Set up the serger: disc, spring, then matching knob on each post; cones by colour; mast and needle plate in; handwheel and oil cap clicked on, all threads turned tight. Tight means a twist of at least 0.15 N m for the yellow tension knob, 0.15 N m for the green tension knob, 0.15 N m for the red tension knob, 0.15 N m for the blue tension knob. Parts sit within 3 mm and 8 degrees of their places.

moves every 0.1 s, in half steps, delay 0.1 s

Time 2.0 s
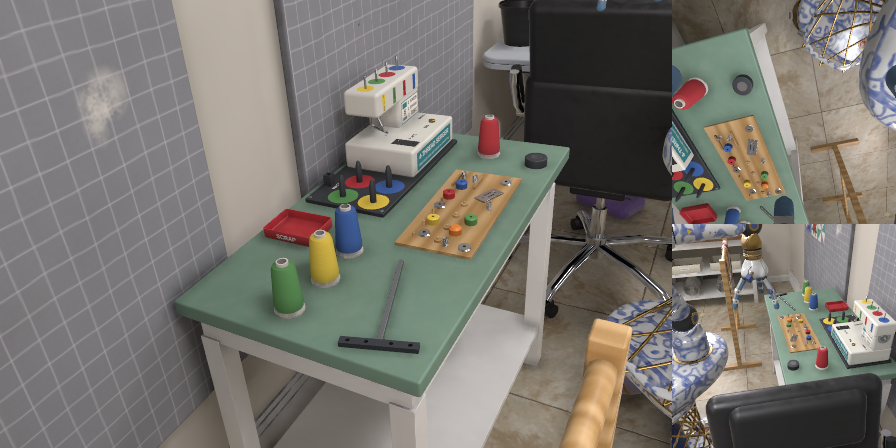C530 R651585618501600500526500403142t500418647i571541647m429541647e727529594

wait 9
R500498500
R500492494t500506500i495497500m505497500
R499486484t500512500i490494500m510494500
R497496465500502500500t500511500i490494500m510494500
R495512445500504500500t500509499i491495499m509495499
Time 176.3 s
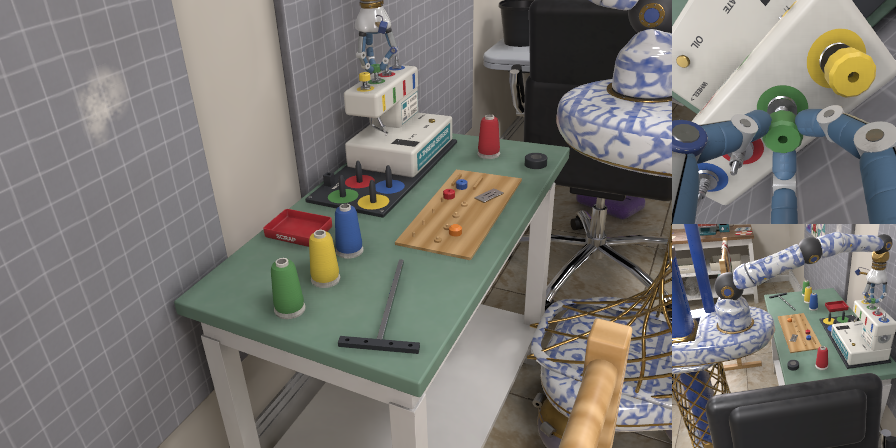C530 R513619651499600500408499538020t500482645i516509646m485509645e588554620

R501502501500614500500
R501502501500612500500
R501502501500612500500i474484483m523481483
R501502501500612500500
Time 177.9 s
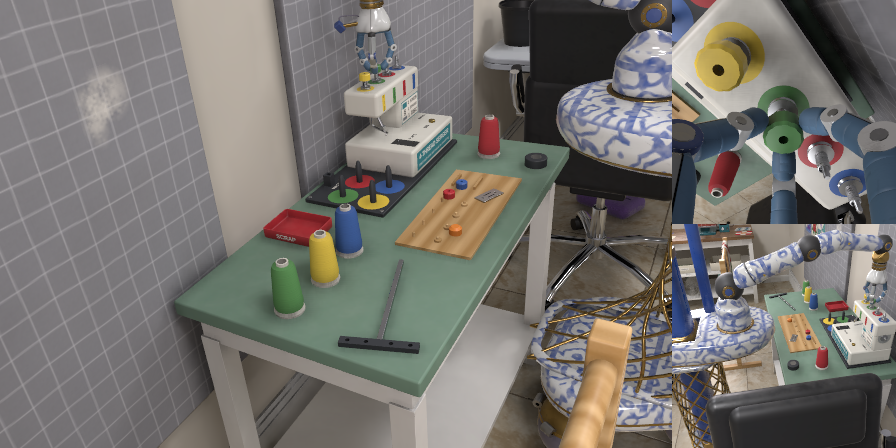C530 R513619651500600500495500600026t500478646i518511647m482511646e587553617

R500500500500378500500
R501498501500376500500t500501499
R501500499500376500500
R500500500500378500500t500501500
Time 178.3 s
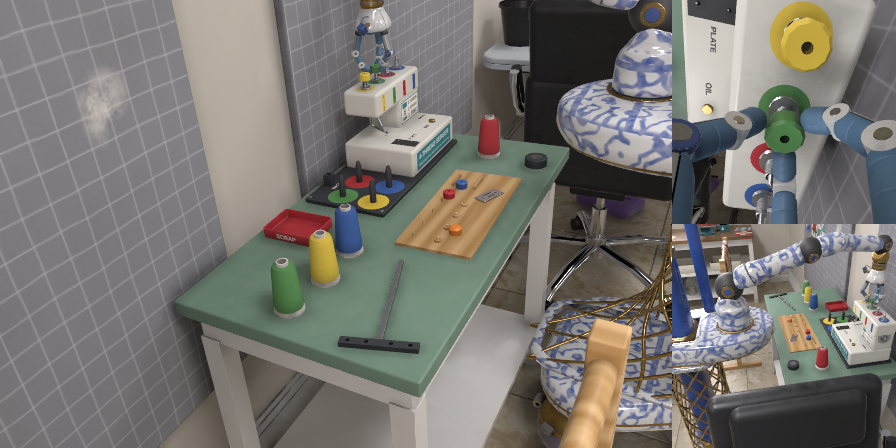C530 R513619651500600500427500568027t500478645i519511646m482511646e588554619

R500500500500378500500t500499501i501501501m498501500
R500500500501378501500
R501498499501378501500i501500500
R501498499500378500500t500499500i501500500
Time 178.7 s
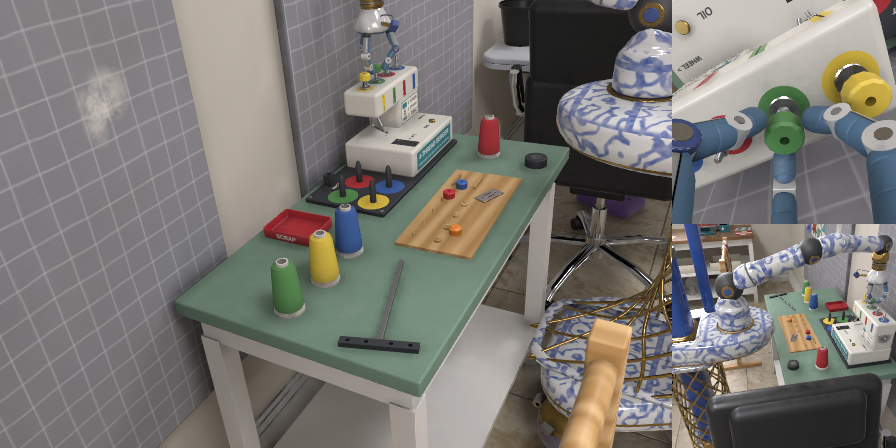C530 R513620651500600500401500487030t500478646i520512647m480512646e588554621

R500500500500376500500m499500500
R500500500500376500500t500498500i501501500
R500500500500378500500
R500500500501378501500e502508511
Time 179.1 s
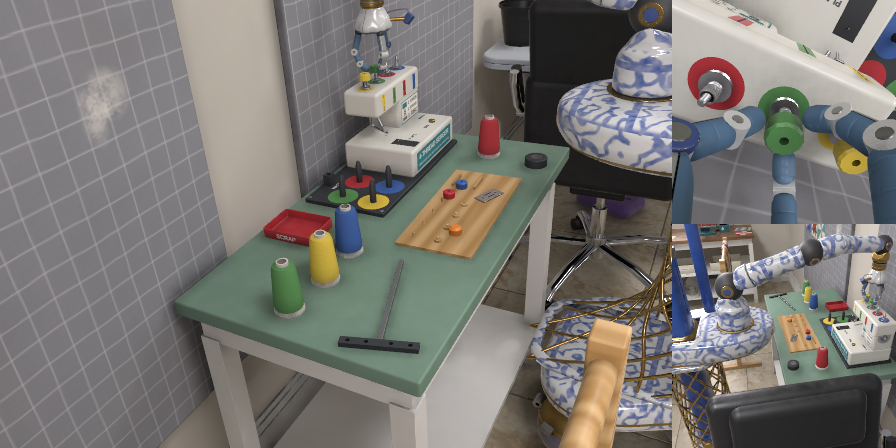C530 R513619651500600500448500414032t500476646i521512646m479512646e589555622

R500500500501378501500
R500498500501378501500
R499500499501378501500
R500500500503376500500
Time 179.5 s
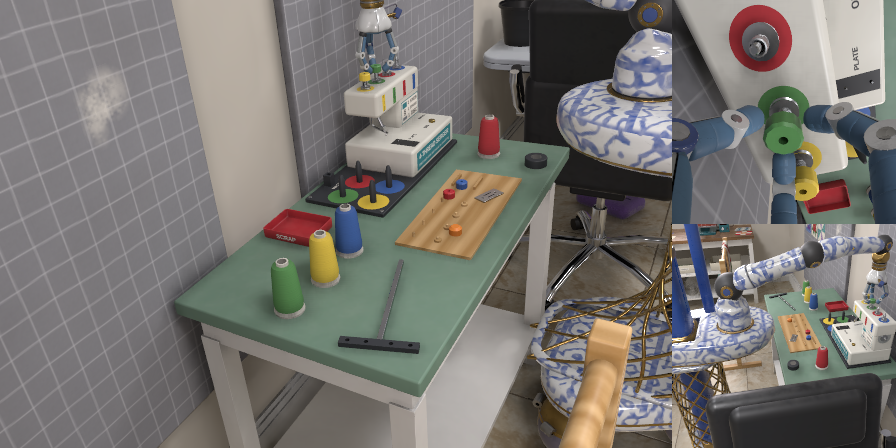C530 R513619651500600500533500406032t500475646i521512646m479512646e590557624

R501500501501384499500t500500501
R500500500500426500500
hold
hold
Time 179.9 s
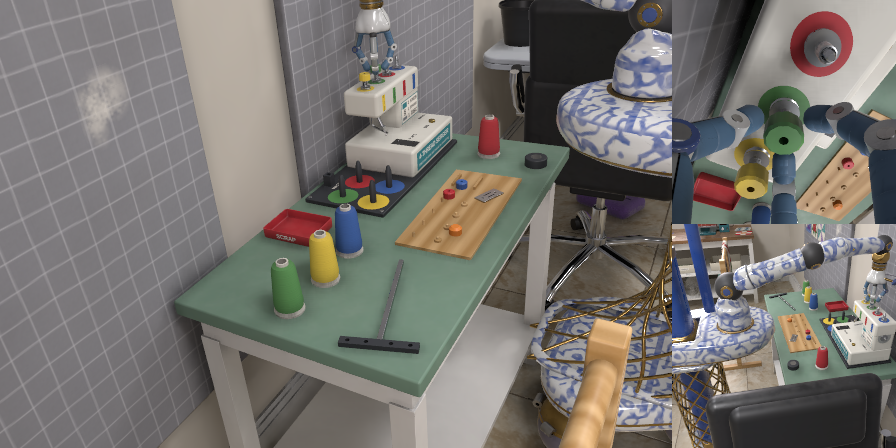C530 R513620651500600500584500446033t500475647i521512646m479512646e589558624

hold
R500500500500502500500t500503500i498499501m501499501
R500500500500506500500t500506500i496498501m503498501
R501498499500514500500i496497500m504498500
R501498499500530500500t500506500i495497500m505497500
